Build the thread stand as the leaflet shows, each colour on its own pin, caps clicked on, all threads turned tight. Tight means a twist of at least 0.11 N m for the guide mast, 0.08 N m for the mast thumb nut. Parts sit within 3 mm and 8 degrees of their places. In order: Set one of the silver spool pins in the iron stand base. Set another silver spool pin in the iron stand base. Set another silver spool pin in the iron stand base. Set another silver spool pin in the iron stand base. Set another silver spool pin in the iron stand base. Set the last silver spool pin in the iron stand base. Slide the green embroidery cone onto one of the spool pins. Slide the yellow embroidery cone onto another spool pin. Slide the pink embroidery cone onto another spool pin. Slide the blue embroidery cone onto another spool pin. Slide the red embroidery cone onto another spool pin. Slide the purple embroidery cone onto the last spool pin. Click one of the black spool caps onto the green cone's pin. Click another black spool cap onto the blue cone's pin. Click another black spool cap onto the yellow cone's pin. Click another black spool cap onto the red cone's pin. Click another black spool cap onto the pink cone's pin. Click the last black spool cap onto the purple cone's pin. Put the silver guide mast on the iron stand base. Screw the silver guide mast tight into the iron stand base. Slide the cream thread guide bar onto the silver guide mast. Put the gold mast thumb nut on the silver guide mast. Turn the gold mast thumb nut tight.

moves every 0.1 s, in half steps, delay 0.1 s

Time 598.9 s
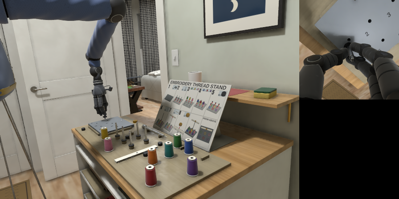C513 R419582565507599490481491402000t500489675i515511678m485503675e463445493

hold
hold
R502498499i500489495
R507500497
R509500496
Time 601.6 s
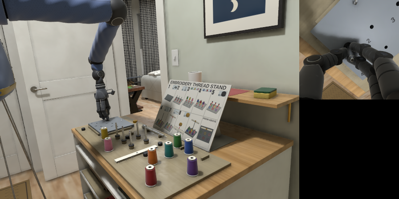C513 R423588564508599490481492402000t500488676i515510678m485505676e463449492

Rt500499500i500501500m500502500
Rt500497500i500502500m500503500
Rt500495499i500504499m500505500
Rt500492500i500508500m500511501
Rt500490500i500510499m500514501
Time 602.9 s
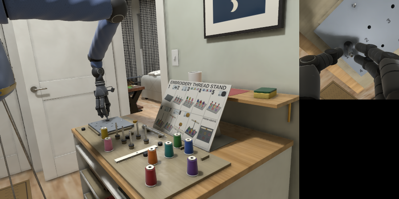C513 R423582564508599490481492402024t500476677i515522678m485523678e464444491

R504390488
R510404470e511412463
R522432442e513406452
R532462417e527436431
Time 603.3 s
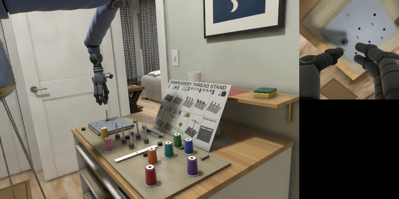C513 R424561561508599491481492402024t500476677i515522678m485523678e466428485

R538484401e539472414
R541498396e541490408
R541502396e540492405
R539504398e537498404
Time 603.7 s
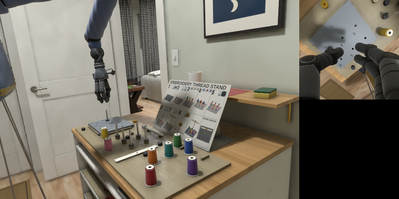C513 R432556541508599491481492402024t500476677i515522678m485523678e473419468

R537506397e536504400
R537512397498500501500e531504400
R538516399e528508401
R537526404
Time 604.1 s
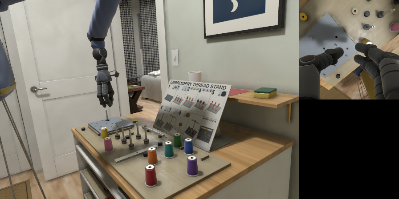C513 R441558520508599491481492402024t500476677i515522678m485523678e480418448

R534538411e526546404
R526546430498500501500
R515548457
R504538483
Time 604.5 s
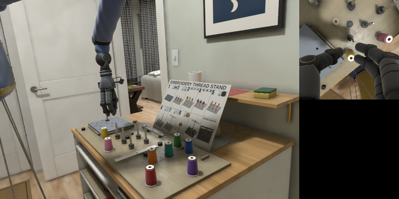C513 R449566501507599490481492402024t500476677i515522678m485523678e485425429

R499520496
hold
hold
hold
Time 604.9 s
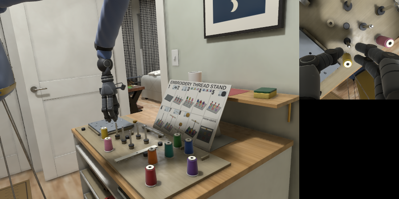C513 R450571499507599490481491402024t500476677i515522678m485523678e486429427

R498498501
R497504503
R497518503
R499534503
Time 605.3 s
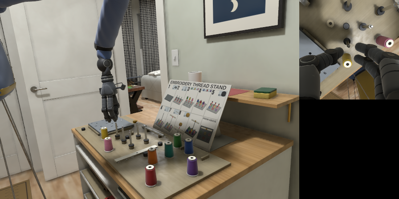C513 R450572499507599490481491402024t500476677i515522678m485523678e486429427

R498548501
R498554501500502500500
R496552501e501540513
R496544501
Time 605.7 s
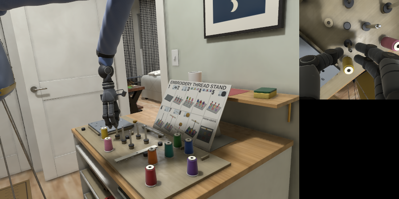C513 R450581499507599489481491402024t500476677i515522678m485523678e487437429

R496532500
R497520499
R498508501
hold
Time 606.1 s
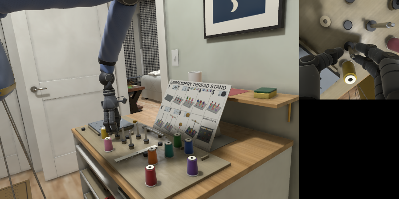C513 R450589499507599489480491402024t500476677i515522678m485523678e487442431

hold
Rt500505500i500495500m500494500
hold
Rt500505500m500494500
Rt500505500i500495500m500494500
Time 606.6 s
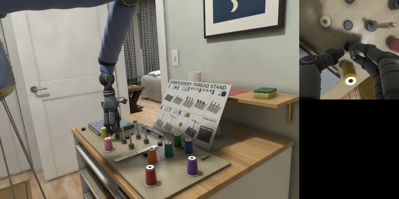C513 R450589499507599490480491402017t500479677i515520678m485519679e487442431

Rt500505500i500495500m500494500
Rt500505500i500495500m500494500
Rt500505500i500495500m500494500
Rt500505500i500495500m500494500
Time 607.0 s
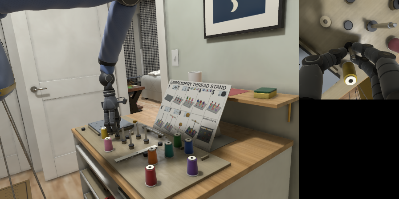C513 R450589499507599490480491402006t500485677i515514678m485513679e487442431

Rt500505500i500495500
Rt500502499i500498499m500498499
Rt500505497i500495497m500496497
Rt500509495i500492496m500494496
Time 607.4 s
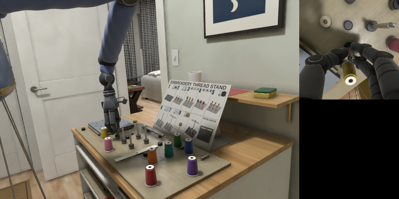C513 R450589499507599490480491402000t500488677i515512679m485507679e487442431

R498494501i500491496
R498486501t500509496m500495498
R498474501
R496464501i500491496m500497499
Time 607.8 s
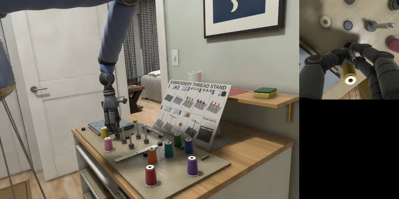C513 R450588499507599490480491402000t500490676i515512678m485503676e487442431

R491454506
R484444515
R473444534e492462533
R453460560
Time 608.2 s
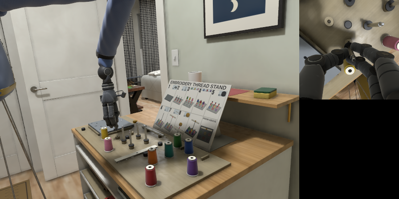C513 R449579500507599490480492402000t500490676i515512678m485503676e486436430

R436480579
R430494585
R429496588
R430498585e468514603
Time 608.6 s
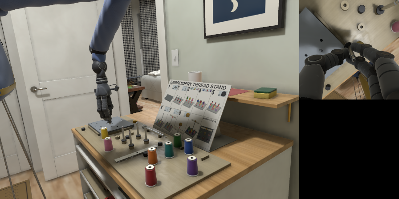C513 R437574515507599490480491402000t500490676i515512678m485503676e483434448

R430498584e464512600
R430498585e461514597
R429498586e461516591
R430500585
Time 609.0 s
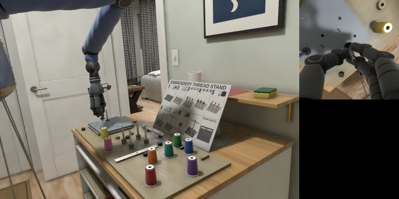C513 R423574532507599489480491402000t500490676i515512678m485503676e476436469

R432508583
R435516580
R445528567
R467536541
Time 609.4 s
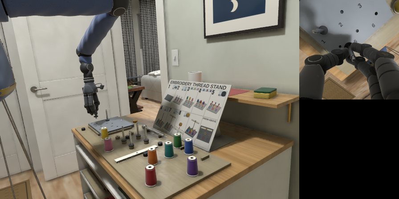C513 R409576550506599489480491402000t500490676i515512678m485503676e466441488

R485534517
R494518502502498499500
hold
hold
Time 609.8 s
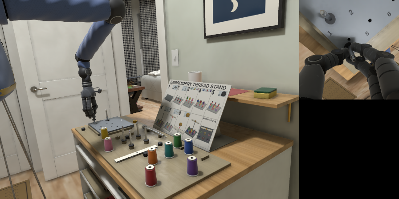C513 R405583555507599489481491402000t500490676i515512678m485503676e462446494

hold
R500498500
R506498500
R510500498
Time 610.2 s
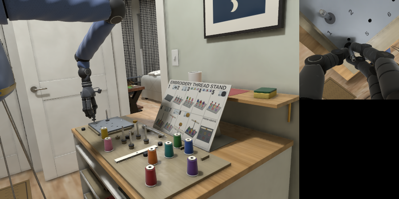C513 R405583555507599490481491402000t500490676i515512678m485503676e462446494

R510500498
R507500497
R507498497
R507500497499500498500
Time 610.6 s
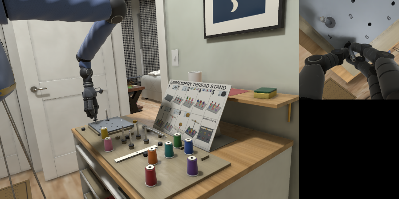C513 R407583555507599490481491402000t500490676i515512678m485503676e463446492

R504504500
R500508500
R498510501
R498510501
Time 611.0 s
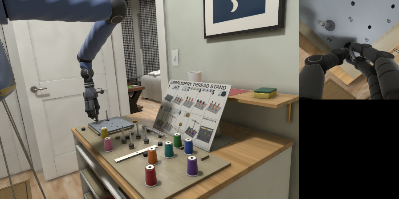C513 R409584554507599489481491402000t500490676i515512678m485503676e463447492

R498510501
R497510499
R497510499e499506503
R498510501t500507497i500490496e500504504
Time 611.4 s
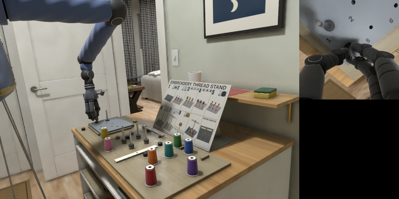C513 R409587554507599489481491402000t500490676i515512678m485503676e463448492

R496508501
hold
R498496501
hold
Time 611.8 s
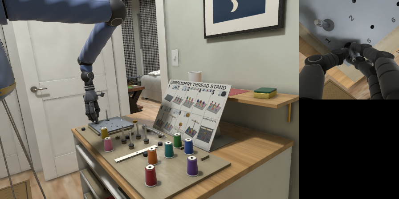C513 R409588554508599489481491402000t500490676i515512678m485503676e463449493

hold
hold
hold
hold
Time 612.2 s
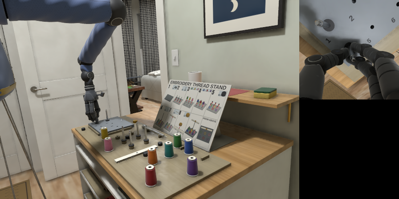C513 R409588554507599489481491402000t500490676i515512678m485503676e463449493

Rt500504498i500494497m500498499
Rt500501500i500499500m500499500
Rt500499500i500501500m500501500
Rt500497500i500502500m500503500
Rt500496500i500503500m500504500
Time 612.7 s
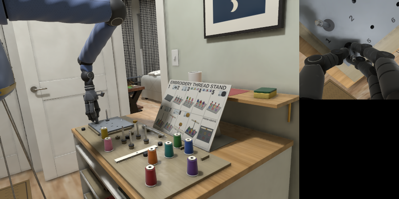C513 R409588554507599489481491402000t500489676i515513678m485503676e463449493

Rt500493500i500506500m500510501
Rt500489501i500511500m500515502
Ri500507500m500514502
Rm500510501
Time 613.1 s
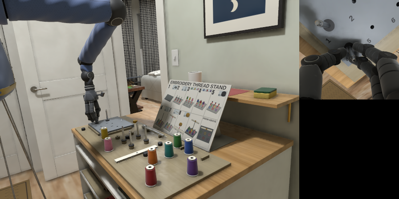C513 R409588554507599489481491402011t500482676i515519678m485512677e463449493

hold
R498490501
R498468501
R497442499m500501500
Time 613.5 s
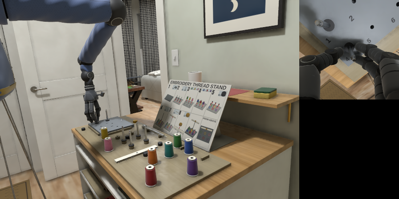C513 R409588554507599489481491402023t500476677i515523678m485522678e463448493

R499416498
R507404491
R525410477
R546434458e529430441
